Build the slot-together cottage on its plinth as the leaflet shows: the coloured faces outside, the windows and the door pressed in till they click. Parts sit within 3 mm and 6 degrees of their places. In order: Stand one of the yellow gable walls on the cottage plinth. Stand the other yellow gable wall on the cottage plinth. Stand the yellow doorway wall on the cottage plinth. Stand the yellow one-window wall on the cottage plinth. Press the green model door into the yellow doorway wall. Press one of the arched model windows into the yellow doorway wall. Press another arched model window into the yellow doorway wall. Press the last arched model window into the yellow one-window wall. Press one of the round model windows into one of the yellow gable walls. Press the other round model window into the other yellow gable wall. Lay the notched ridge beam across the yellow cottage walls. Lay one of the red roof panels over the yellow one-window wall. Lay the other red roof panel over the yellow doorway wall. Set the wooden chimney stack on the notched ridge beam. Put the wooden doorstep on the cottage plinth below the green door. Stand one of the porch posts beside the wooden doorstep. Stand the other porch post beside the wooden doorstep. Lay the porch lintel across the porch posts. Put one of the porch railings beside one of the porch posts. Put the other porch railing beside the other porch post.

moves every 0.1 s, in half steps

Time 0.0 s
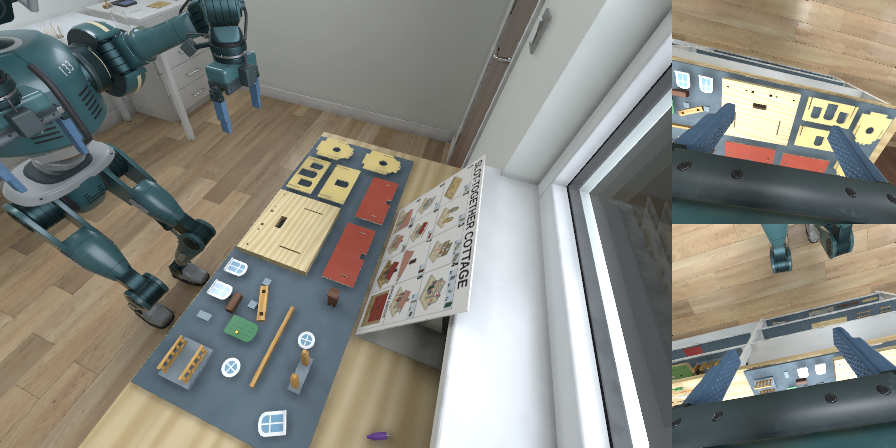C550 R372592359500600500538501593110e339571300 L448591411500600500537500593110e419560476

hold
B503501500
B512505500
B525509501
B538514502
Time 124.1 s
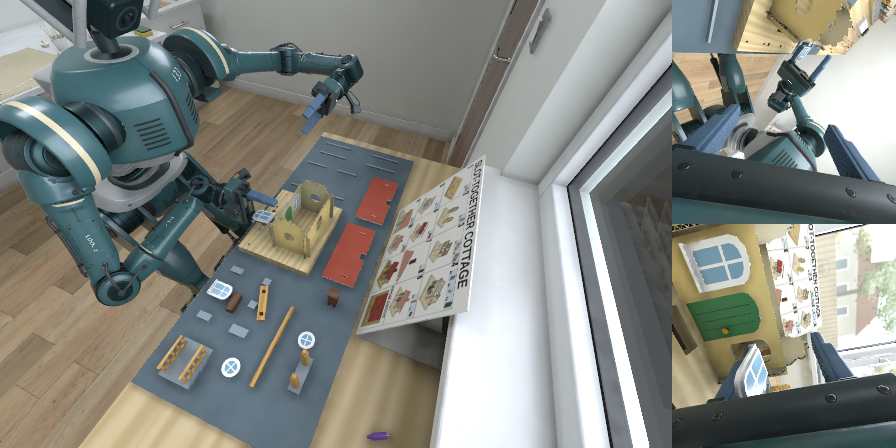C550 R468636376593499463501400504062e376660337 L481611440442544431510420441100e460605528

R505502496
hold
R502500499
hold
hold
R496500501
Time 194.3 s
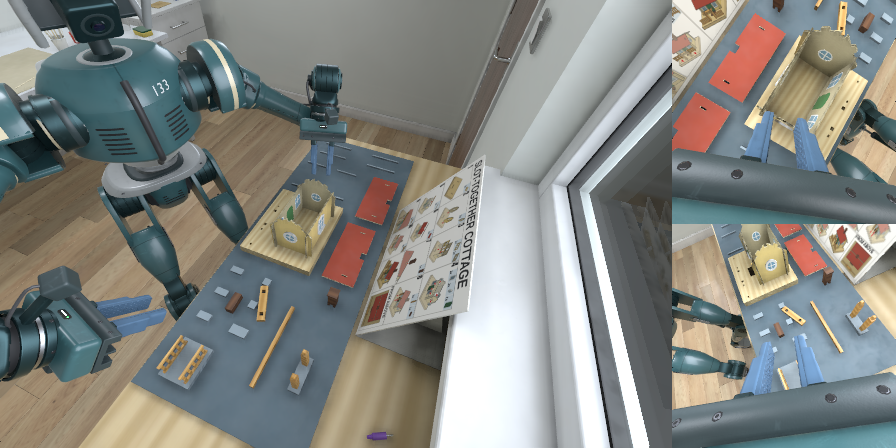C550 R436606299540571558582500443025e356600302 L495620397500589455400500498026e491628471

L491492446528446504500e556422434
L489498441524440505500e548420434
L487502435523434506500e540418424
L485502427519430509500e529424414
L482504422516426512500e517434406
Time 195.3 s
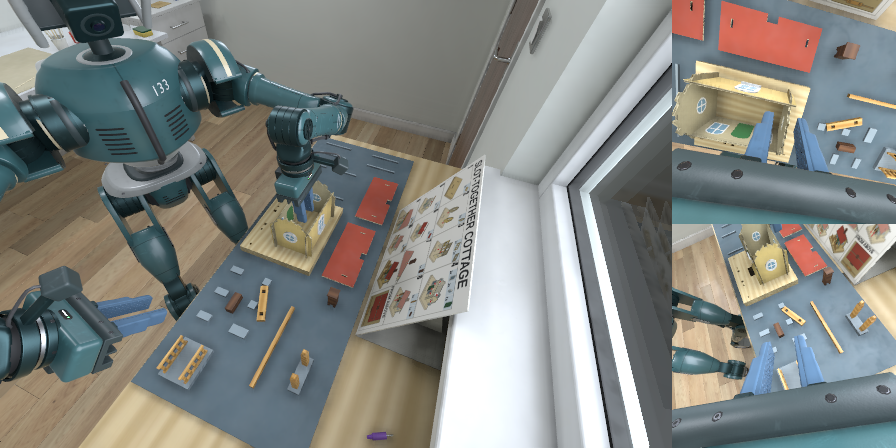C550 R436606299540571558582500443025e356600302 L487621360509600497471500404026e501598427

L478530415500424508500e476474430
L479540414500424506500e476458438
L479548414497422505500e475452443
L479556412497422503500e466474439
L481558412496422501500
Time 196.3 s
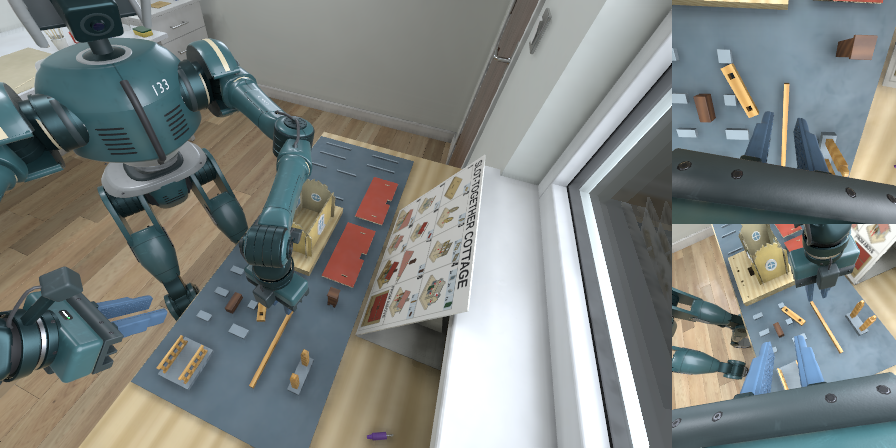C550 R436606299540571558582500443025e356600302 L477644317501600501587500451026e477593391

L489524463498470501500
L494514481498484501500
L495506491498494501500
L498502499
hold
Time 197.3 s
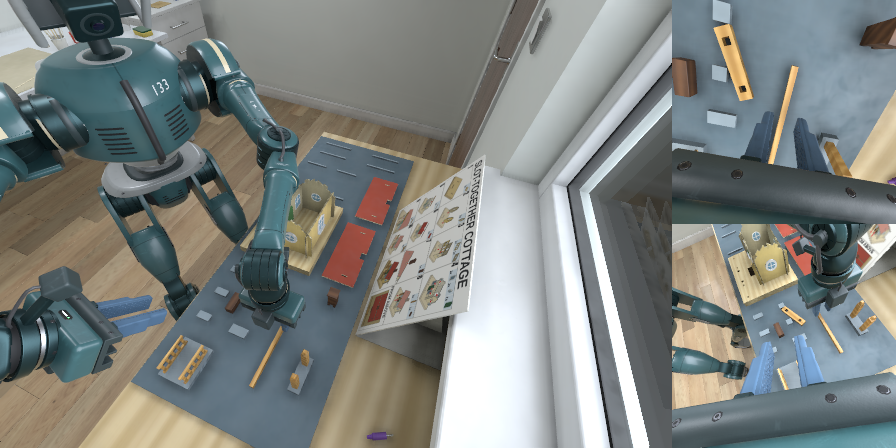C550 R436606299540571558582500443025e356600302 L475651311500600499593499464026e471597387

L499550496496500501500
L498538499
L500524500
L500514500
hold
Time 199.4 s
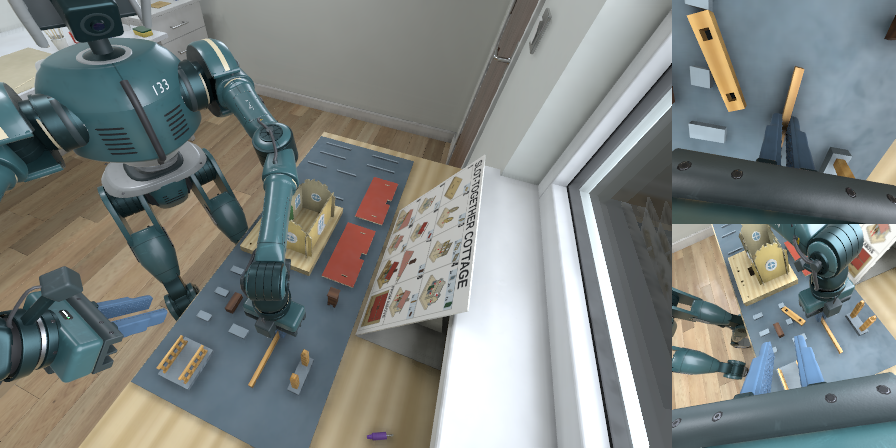C550 R436606299540571558582500443025e356600302 L475661311500600497593499463007e470594386

L501474504e509478504
L503462510e520476511
L505448524
L507438538
L508428556
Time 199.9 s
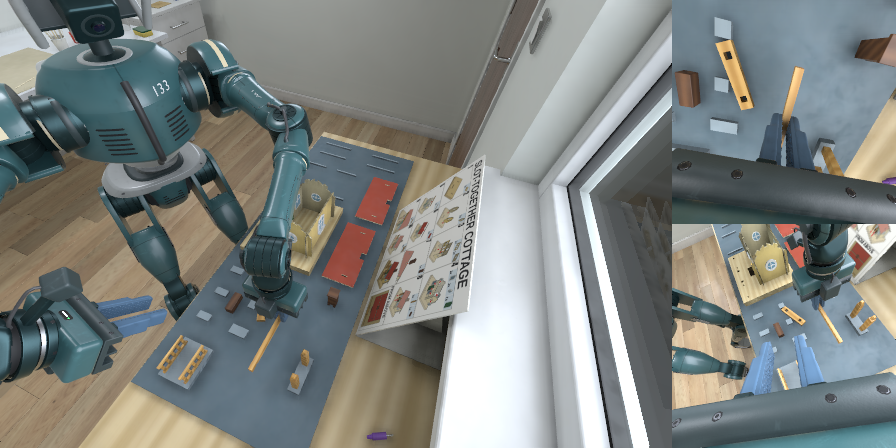C550 R436606299540571558582500443025e356600302 L476648317500600497593498463007e478586391

L510426572502500501500
L514424583
L513422588e552442579
L513424590e536416581
L514430594502498501500e522404585
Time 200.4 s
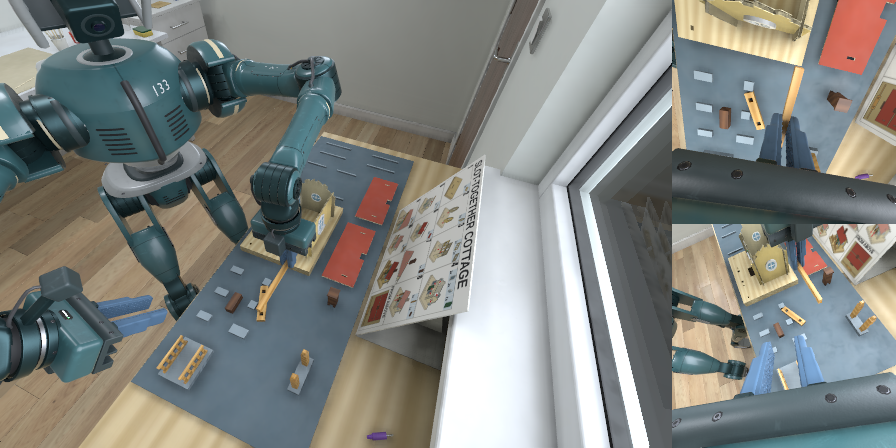C550 R436606299540571558582500443025e356600302 L479628339500600497593498463007e492569411

L516442599e516412591
L515456604e513434596
L515470610502500501500e515456602
L516482614e516476608
L517490618504500501500e516492612
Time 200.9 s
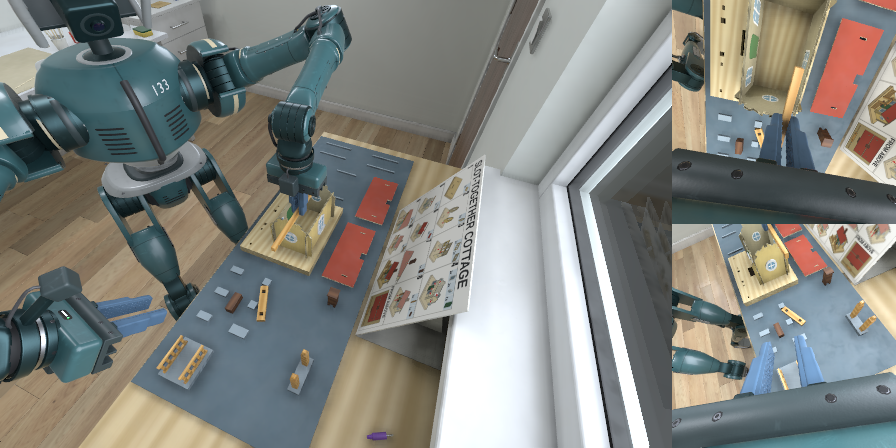C550 R436606299540571558582500443025e356600302 L483619367500600498593499464007e496554438

L518496613e513508609
L516500597502500501500e511524597
L512502578e508530579
L507504554
L505506532
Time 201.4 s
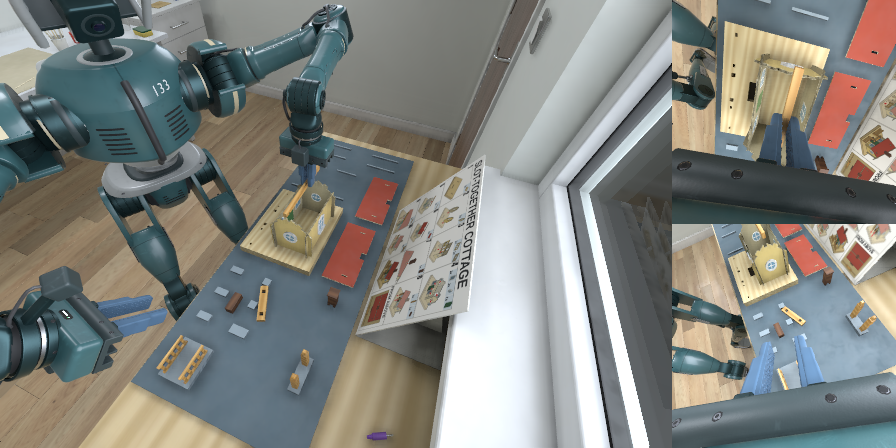C550 R436606299540571558582500443025e356600302 L486620387500600499593500464007e499559461

L502512514
L501514504
L500510500
hold
hold
hold
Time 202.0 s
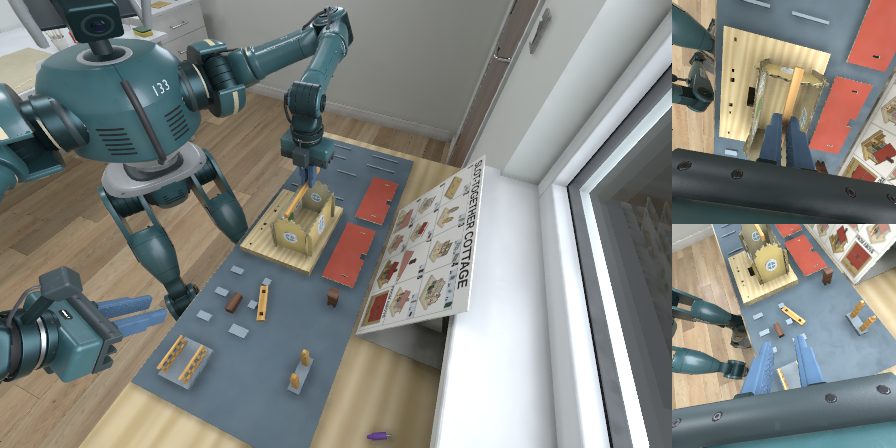C550 R436606299540571558582500443025e356600302 L486622389500600499593500464007e499560463

Le495488497
Le488470495
Le482456495
Le477452494
L502500501e475450493
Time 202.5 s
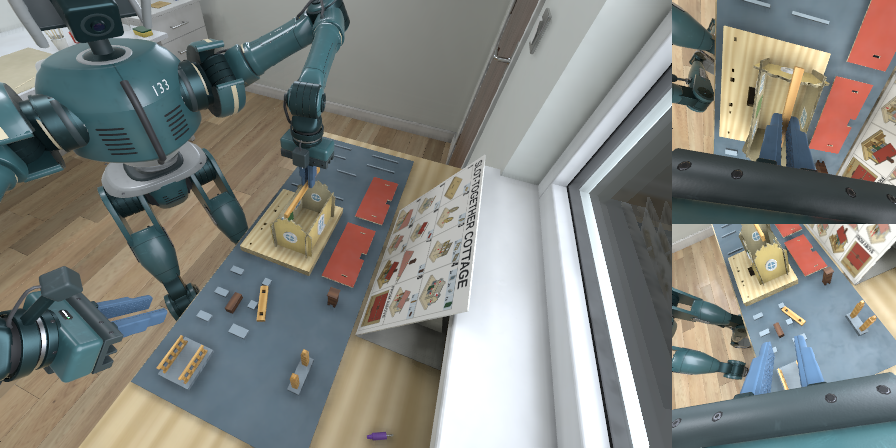C550 R436606299540571558582500443025e356600302 L486622389500600499593500464007e496552462

Le473450491
Le472452489
L500498500
hold
hold
hold
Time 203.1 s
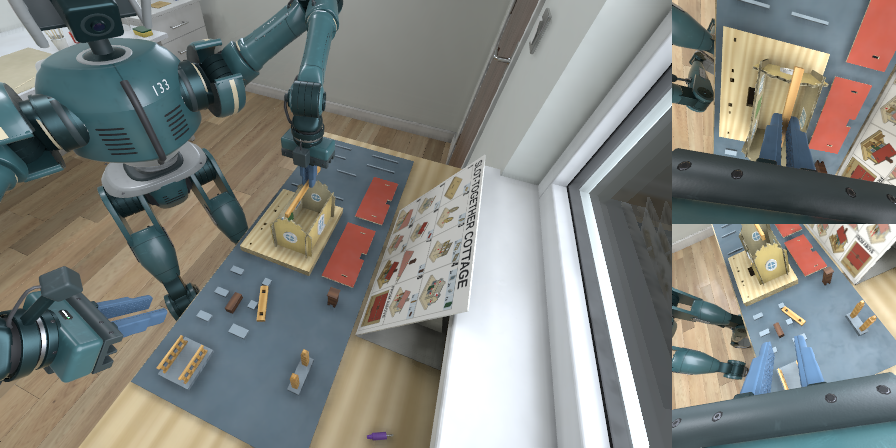C550 R436606299540571558582500443025e356600302 L487622389499600499593500464007e491544460

L499504498
L499510496
L499512496498500499500
L497512497
L497510497e507510502
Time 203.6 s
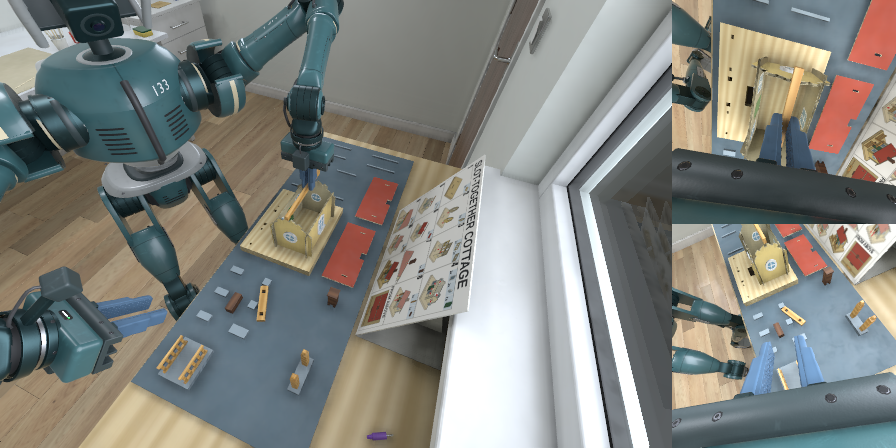C550 R436606299540571558582500443025e356600302 L486624388500600498593499464007e491544459

L499510498498500501500e511516501
L502508499e511518503
L500506500e509516502
L500508500e509516502
L500510500e508516500
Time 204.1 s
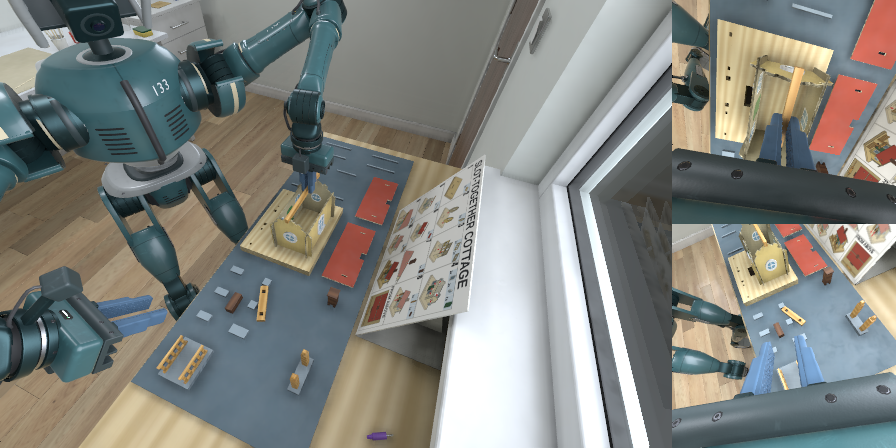C550 R436606299540571558582500443025e356600302 L486626388500600497593499464007e494548460

L500510500e508516500
L500510500e508518500
L500510500e508516500
L500508500e508516500
L500506500e508516500
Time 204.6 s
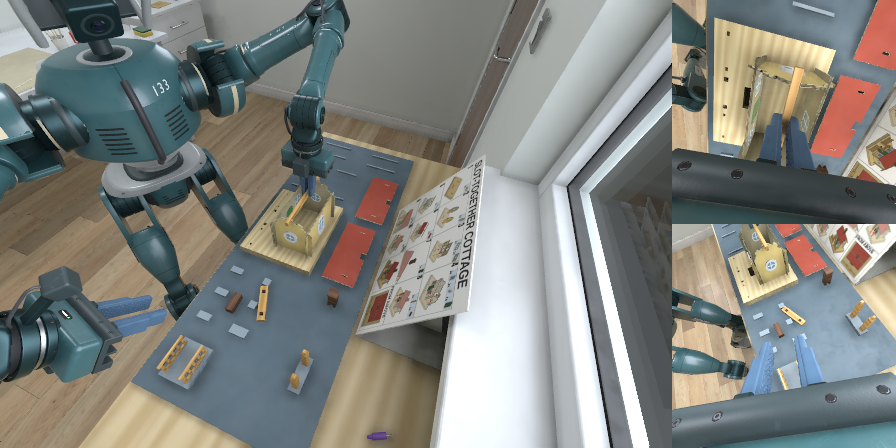C550 R436606299540571558582500443025e356600302 L486629388500600497593499464007e496552460

L500504500e506516500
L500504500e504510501
Le504508499
hold
hold
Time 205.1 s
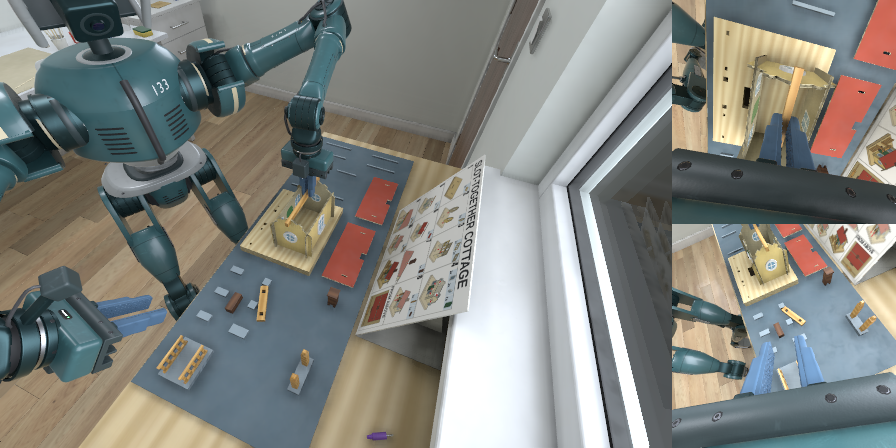C550 R436606299540571558582500443025e356600302 L486629388500600497593499464007e497555461

hold
L500500500
hold
hold
hold
L500500500500500500519
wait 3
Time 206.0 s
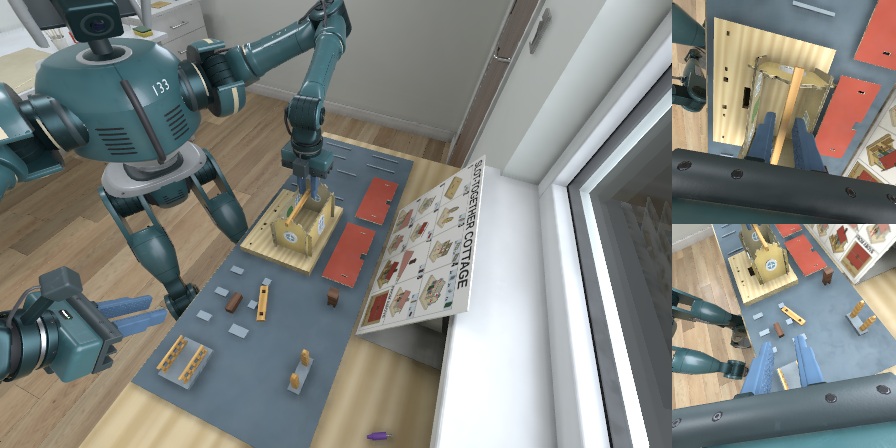C550 R436606299540571558582500443025e356600302 L486629388500600497593499464026e497555461

hold
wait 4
L500494500
L501486502502500499500e503508503
L508474506504500499500e504510507
L520468513508498498540e500502508
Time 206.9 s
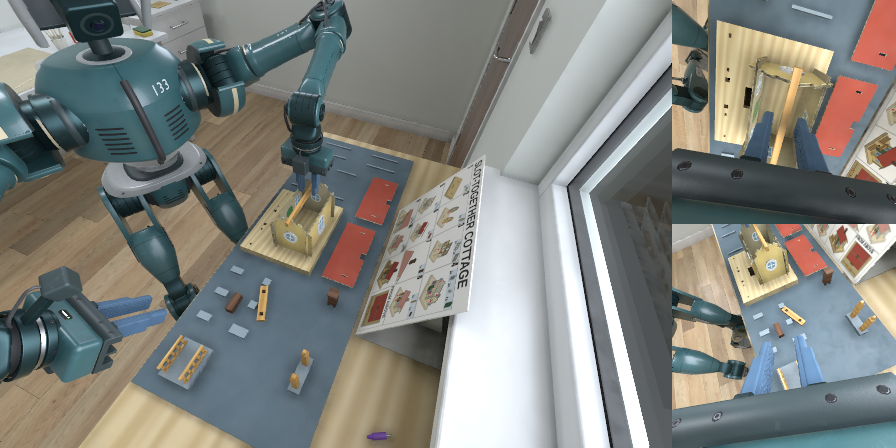C550 R436606299540571558582500443025e356600302 L487626388500600499593499464026e498556461

L541466526515500494540e497494503
L561472537524500489540e501502502
L578492548532500487540e506512492
L588514554536500488540
L591534555538500487540e513522480
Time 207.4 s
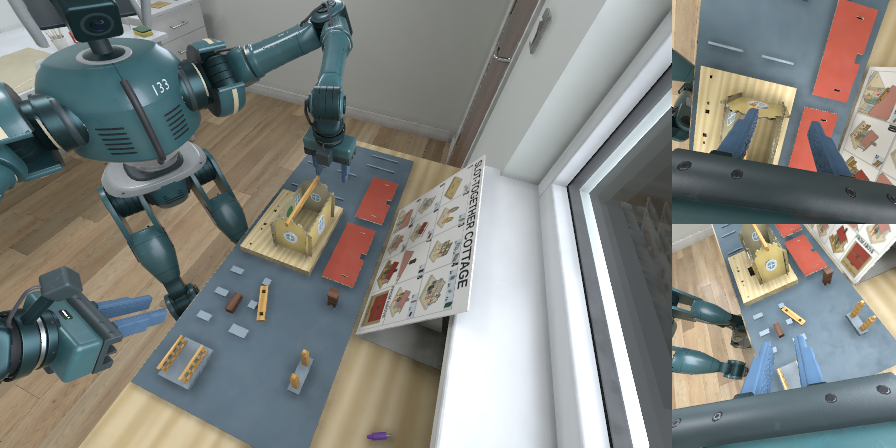C550 R436606299540571558582500443025e356600302 L503622398509598520593499464064e498557461

L588548554535500486534e514530477
L583564551533500486500e516536475
L578574548532500487500e517544472
L576578547532500487500e516548470
L573576544530502487500e516554468
